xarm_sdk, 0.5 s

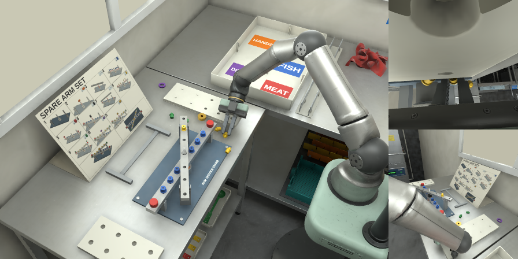R 528 -51 8, -11 81 -57, -99 -13 0, 13. Camera 168 891 1089, 32 -60 -73, -88 -48 0
arm.set_servo_cartesian([528.3, -50.7, 8.2, -179.7, 55.1, -82.0])
arm.set_gripper_position(101)

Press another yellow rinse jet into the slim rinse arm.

arm.set_servo_cartesian([531.1, -21.0, 65.6, -185.4, 41.6, -87.2])
arm.set_gripper_position(1)
